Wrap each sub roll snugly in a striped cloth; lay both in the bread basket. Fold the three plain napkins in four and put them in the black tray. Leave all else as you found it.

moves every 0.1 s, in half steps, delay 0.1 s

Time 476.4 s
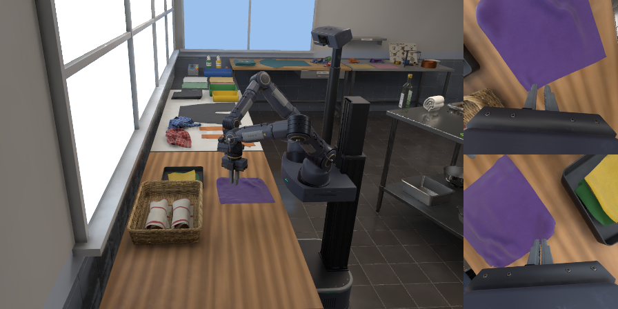C522 R499706696495597477409505542003e541606763 L506703647500600500588500453011e568618606

R536500463511506491500 L501522502500504500500
R536500460512504492500 L501524502500504500500
R536500463512504492500 L501522502499504503500
R539502461510504496500 L503522501499504503500
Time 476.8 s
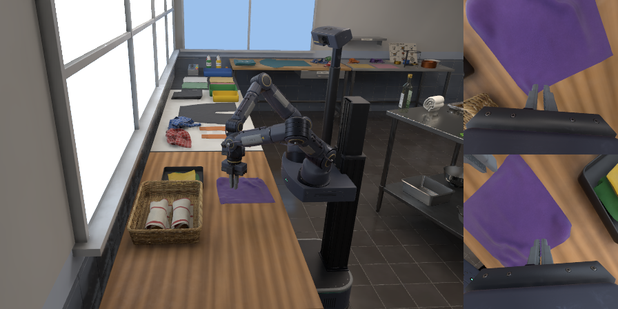C522 R507706688500599486411507546003e541606753 L506708647500600500587500451011e566620606

R541506460509504499500 L503522501500504500497
R543512456509504499500 L501524502
R541518457507506500500 L501522502500502500496
R542524462507504500500 L502522503500504500500
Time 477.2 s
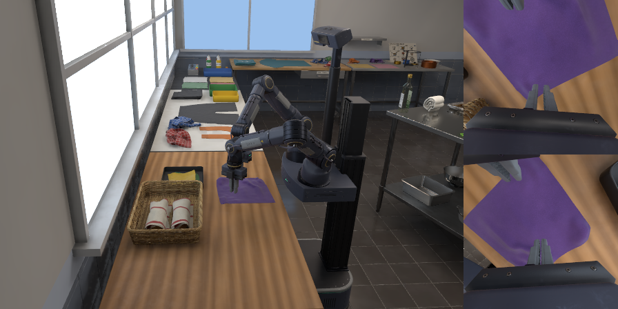C522 R515709679501600493413504549003e544607742 L506713647500600500586500449003e564622605

R538524466507504500500 L502522503e488520493
R531528473508504502500 L501524502
R520530483508504502500 L502522499
R512532492 L503520501
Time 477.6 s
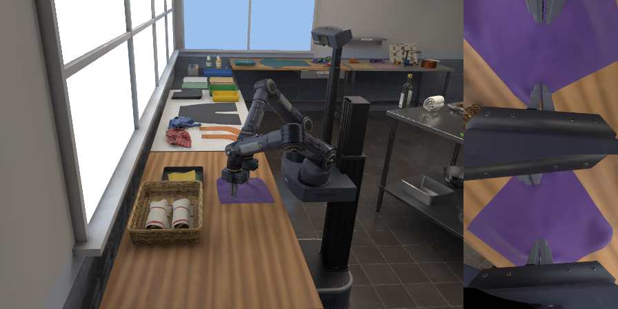C522 R522715672500600499415500552003e545610732 L506719646500600500585500448003e562626604

R504532500502502499500 L502516503
R502528503 L500512504
R501522502 L501510502
hold
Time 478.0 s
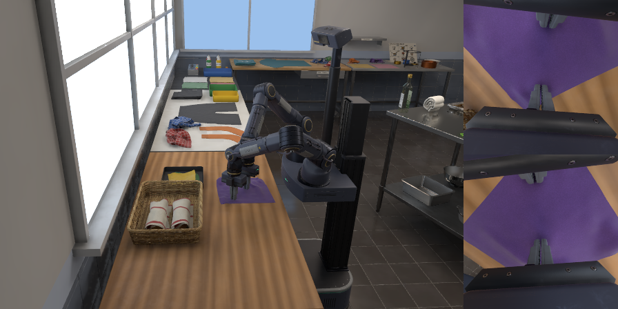C522 R522721672500600500415500553003e544613729 L506722647500600500585500448003e561627604

R501502502
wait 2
L501500502
L501502502
L501504502
L501506502
hold
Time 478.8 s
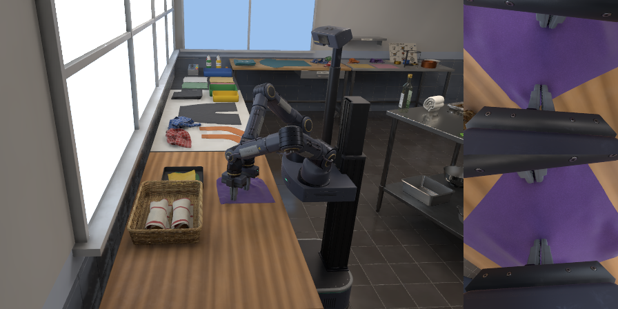C522 R522722672500600500415500553003e544613729 L506722647500600500585500448003e561628604

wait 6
R501500502
R502502503
R505502508 L501504502
R510502515
R513502520
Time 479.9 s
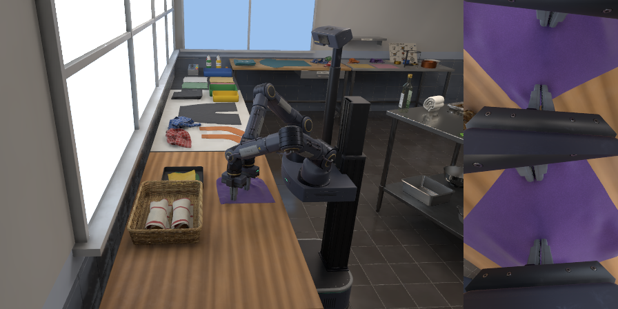C522 R523722673500600500415500553003e544613730 L506722647500600500585500448003e561628604

R516502525
R518502529 L501506502
R521502534
R523502535
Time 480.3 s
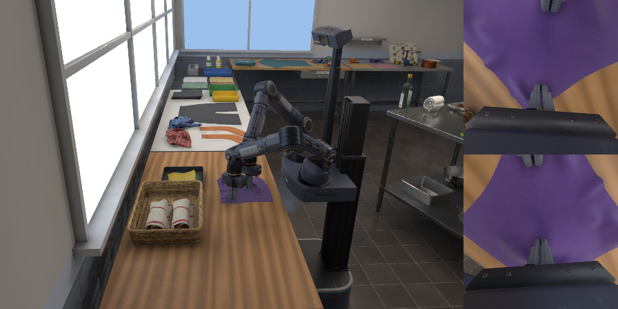C522 R526722678500600499415500553003e545610733 L506722647500600500585500448003e561628604

R523502535 L501504502
R524502537
R524502537
R524502537 L503506501
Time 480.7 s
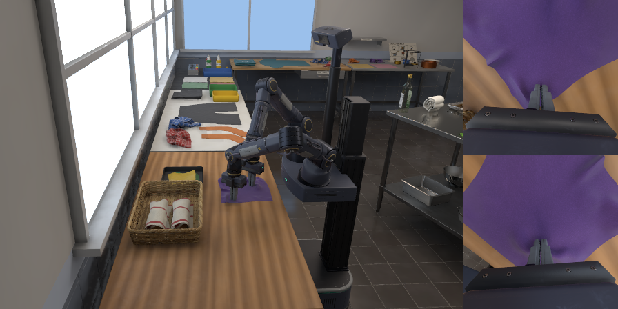C522 R530722685500600499415500553003e547606736 L506722647500600500585500448003e561628604

R524502537
R523502535
R524502537
R524502537
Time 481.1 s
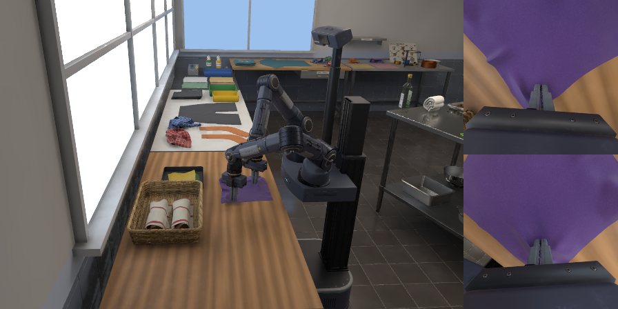C522 R535722692500600499415500553003e549603740 L506722647500600500585500448003e561628604

R523502535
R521502534
R520502532
R520502532
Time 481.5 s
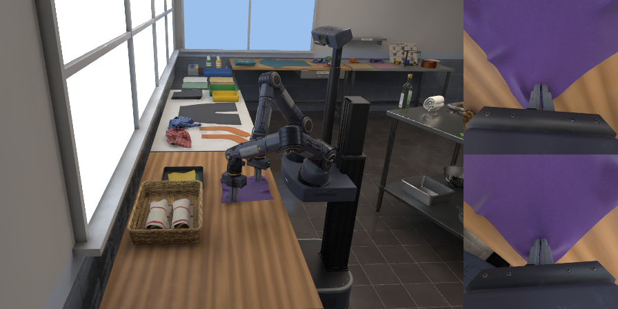C522 R538722698500600499415500553003e551600743 L506722647500600500585500448003e561628604

R522502531
R520502528
R517502527
R517502527
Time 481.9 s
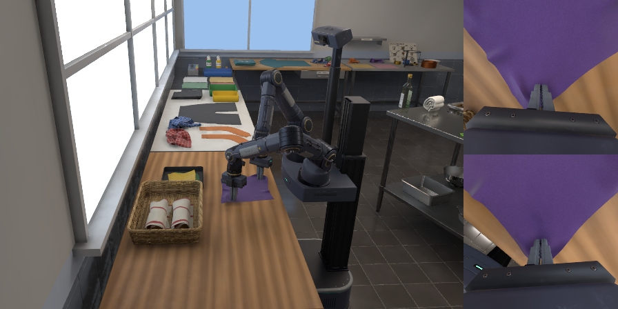C522 R542722703500600499415500553003e553598746 L506722647500600500585500448003e561628604

R517502527
R516502525
R515502524
R516502521
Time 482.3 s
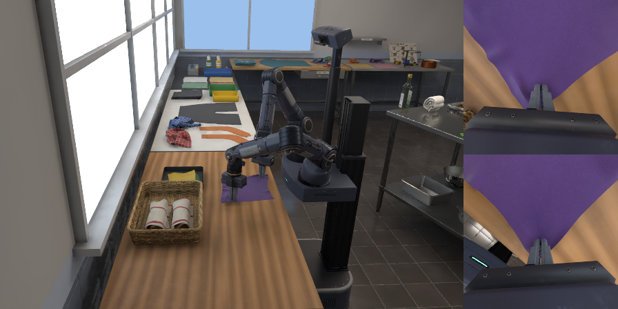C522 R545722708500600499415500553003e555597748 L506722647500600500585500448003e561628604

R515502519
R511502517
R508502512
hold
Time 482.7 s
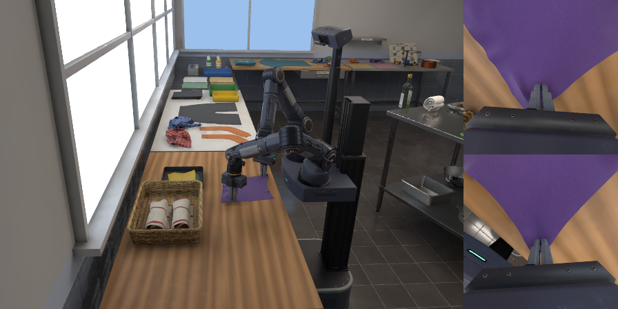C522 R546722710500600499415500553003e556596749 L506722647500600500585500448003e561628604

R503502505
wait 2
R504502507
R506502510
R508502512
R511502514
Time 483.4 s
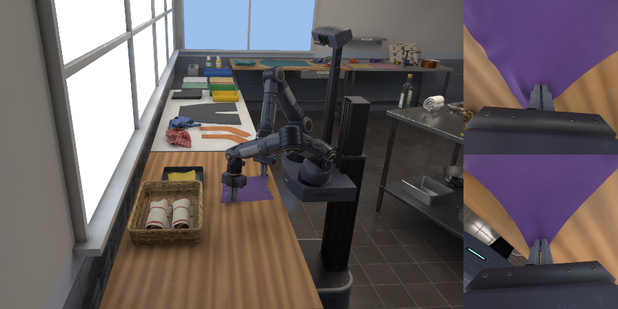C522 R547722711500600499415500553003e556595750 L506722647500600500585500448003e561628604

R513502517
R512502519
R513502520
R513502520
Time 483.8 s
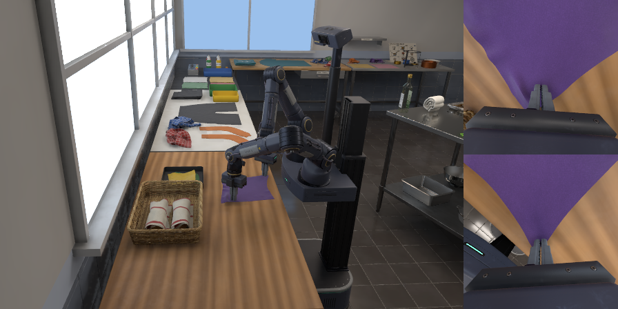C522 R549722714500600499415500553003e558594751 L506722647500600500585500448003e561628604

R513502520
R512502519
R512500516
R512500516
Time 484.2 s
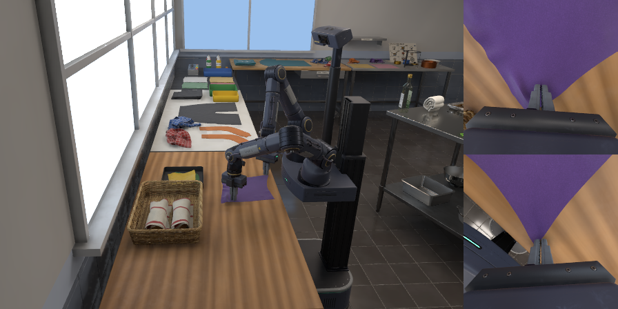C522 R551722718500600499415500553003e559594752 L506722647500600500585500448003e561628604

R509502514
R506500510
R504500507
hold
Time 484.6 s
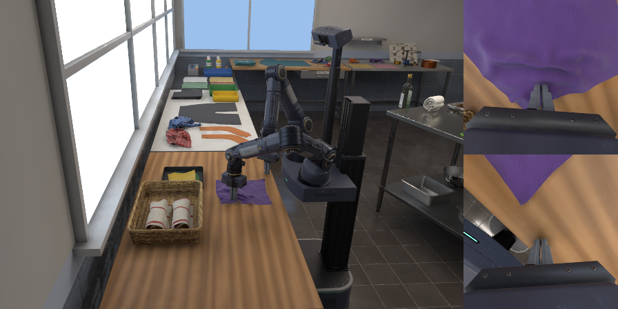C522 R552722720500600500415500553003e560593753 L506722647500600500585500448003e561628604

hold
R503494501 L503492501
R503486501500500500505 L503478501500500500505
R501476502 L501466502500496500500
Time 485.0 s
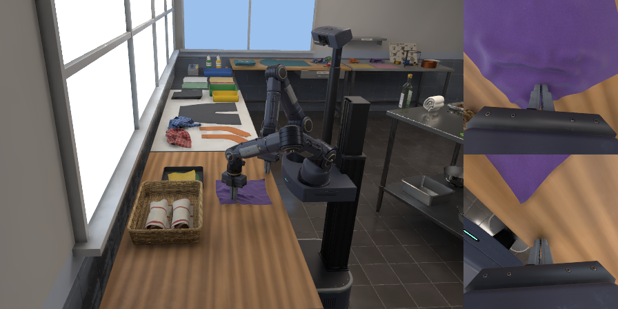C522 R552721720500600500415500553003e561592755 L506720647500600500585500448003e562626604

R501472502500500500506 L502462503500488500507
R503474501500504500500 L498466504498478501500
R502476499500508500500 L494470506498470501510
R501480497500512500500 L493474507500466500500
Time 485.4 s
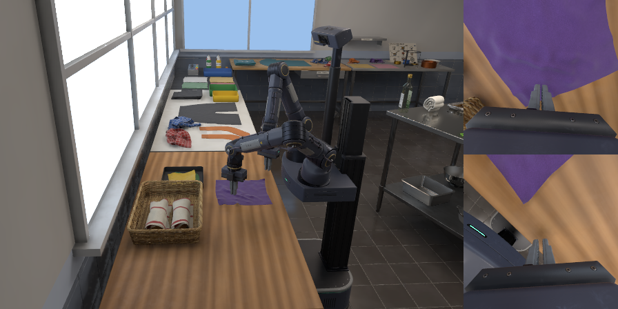C522 R553716720500600500416500555008e564590760 L506713647500600500592500461003e564622606

R500482493500514500505 L492476510500464500513
R501484490500516500500 L489478512500464500500e493494512
R500484486500518500500 L487480513500464500511e490498511
R498486482500516500500 L487484513500466500500
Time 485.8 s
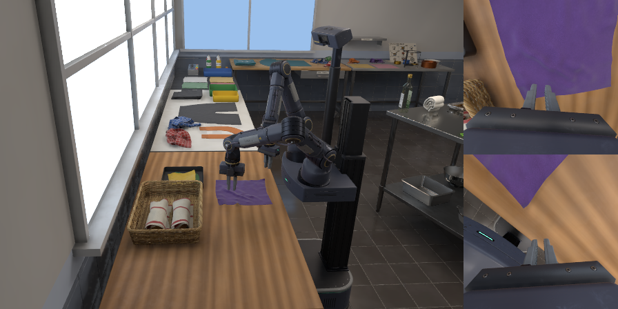C522 R552712718500600500423500564013e566589761 L503709649500600500599500486019e563620608

R499486479500516500505 L485484514500464500500
R499488479501516502500 L486486516500464500500
R498488475501518502500 L486488519500464500506
R497488473500518500500 L487490517500466500500
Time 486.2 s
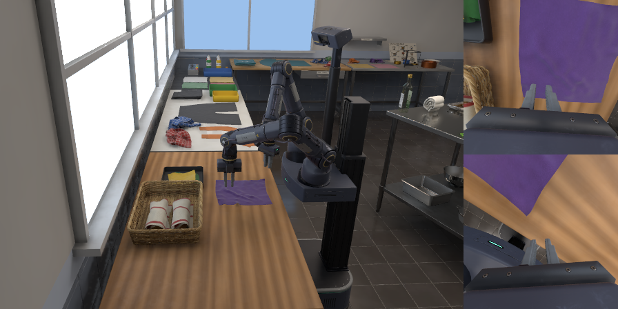C522 R552709713500600501432499573018e568589758 L500706652500600500599500513025e560618612

R496490472498518501505 L488492519500466500500
R498492471498516501500 L490492518498466501500
R498492471500516500503 L492494517498464501505
R496492472500516500500 L495496515500464500500
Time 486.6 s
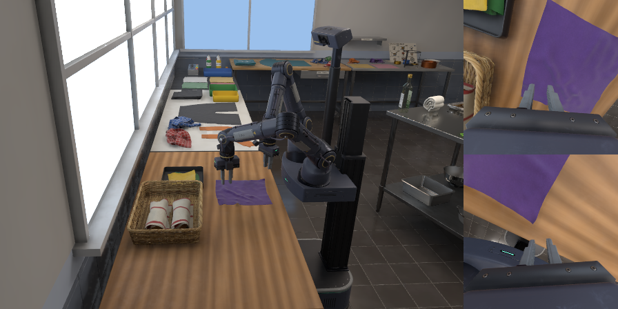C522 R551707706500600500442500581026e568589754 L497705656500600499592500538030e558617616

R496494472500516500500 L498498515500466500500
R498496471500516500500 L501498516500466500500e493500507
R498496471500516500505 L501498516500466500503
R496496472500516500500 L501498516500466500500
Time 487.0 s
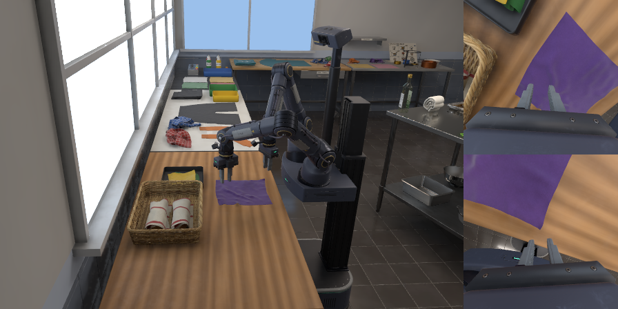C522 R550707700500600501452499588031e568590749 L496705659500600500579500561033e556616618

R496498474498516501500 L502498518500466500500
R496498474498518501500 L502498518501464502500
R496500474500518500504 L504498517500464500504
R494500475500516500500 L504498517500466500500
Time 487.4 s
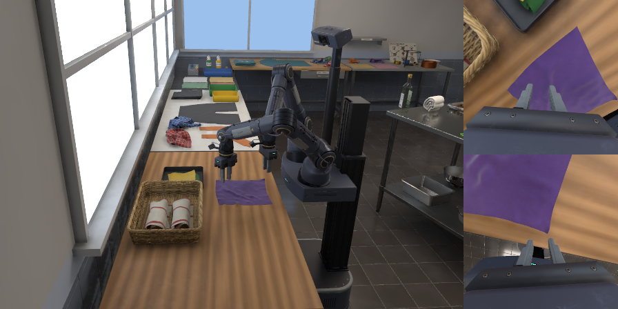C522 R548706694500600500464500593035e568591744 L496704662500600500561500579037e555615621

R494500475500516500500 L504500517498464501500
R494498475500516500500 L505498518498466501500
R493498474498516501505 L505498518500464500503
R493500474498516501500 L505498518500466500500
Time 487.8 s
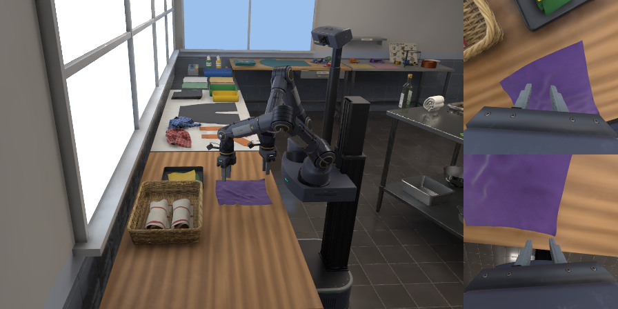C522 R547706688500600500475500597040e567592740 L497705666500600499538500593040e555613624

R492500472500518500500 L505500518500466500500e496498509
R490498473500518500500 L508498521500464500500e496498509
R490498473500516500504 L509498518500466500503
R492500477500514500500 L509498518500468500500
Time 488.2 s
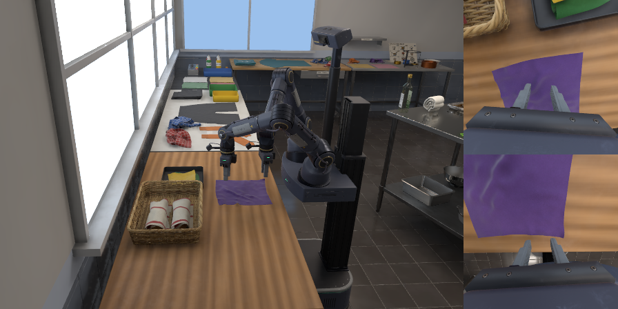C522 R544706682500600501488499599044e567594735 L498705669500600500513500599043e554612627

R493500478498512501500 L508500516500474500500
R495498484498510501500 L506498513500480500500
R496498490500508500500 L505498508501486502500
R500498496 L503498505
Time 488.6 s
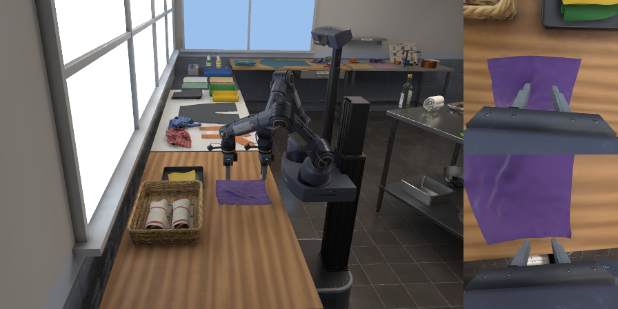C522 R543706678500600500495500600044e567596732 L499705672500600500497500600043e554611629

L502498503500498500500
L501498502
hold
R501500502
R499504498 L500504500
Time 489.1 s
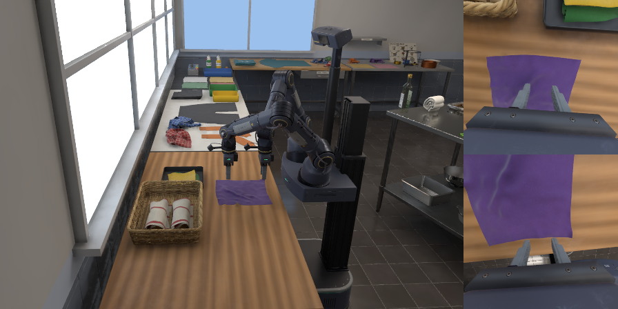C522 R543706678500600500496500600044e567596731 L499705672500600500496500600043e554610629

R498510494 L498510497
R496518490498498501500 L496520493498498501500
R494522487 L495526492
R493528485 L494532490500498500500
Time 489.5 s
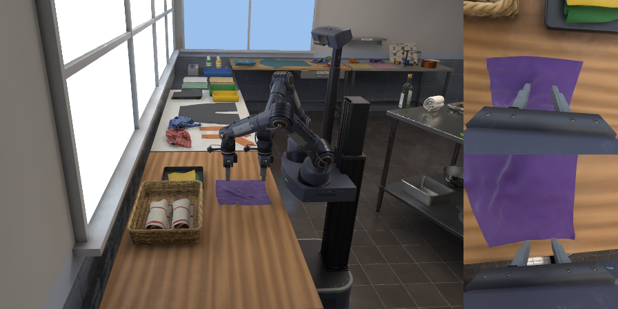C522 R542709676500600500495500600044e565598728 L498708671500600499495501600043e552612629

R494532483500498500500 L491536486
R493534481 L491538486500498500500
R493532481 L491536489
R492530484498498501500 L492532488
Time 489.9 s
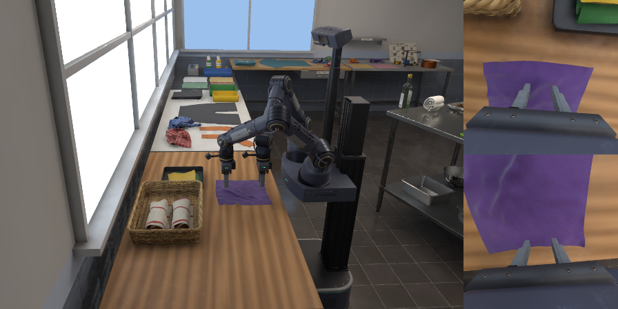C522 R540716672500600500494500600044e562603722 L496716668500600500494500600043e549616628

R493526485 L494528490
R495520489 L496520493500498500500
R497512492 L498514497e493514493
R499506498 L500506500
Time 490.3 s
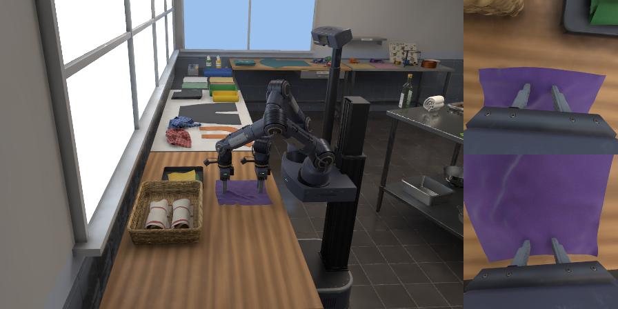C522 R539722669500600500493500600044e560607719 L495722666501600500493500600043e547619627

L501502502
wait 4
R501502502
L501502502
R501504502 L501504502
hold
hold
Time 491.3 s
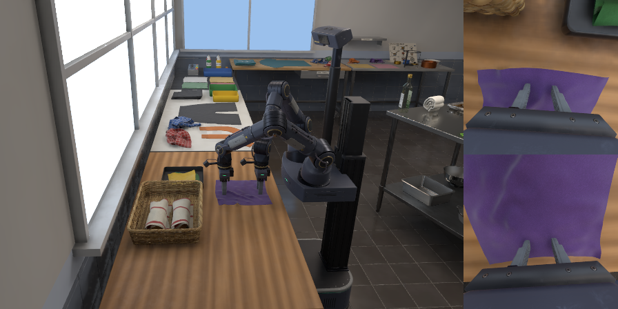C522 R538722668500600500493500600044e560607718 L494722665500600500493500600043e547620627

R501506502500500500492 L501504502498500501492
hold
R501504502500500500492
L501504502500500500500
hold
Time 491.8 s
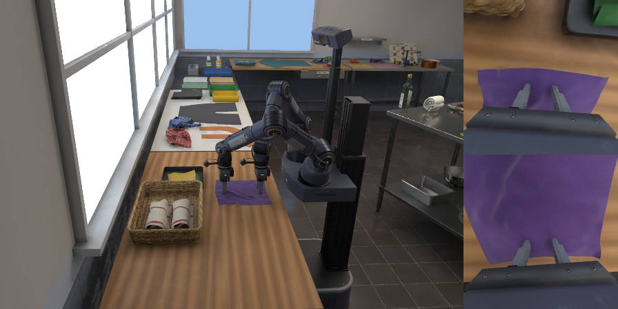C522 R538722668500600500493500600044e560607718 L494722666500600500493500600036e547620627

L503504501
hold
hold
R502506503
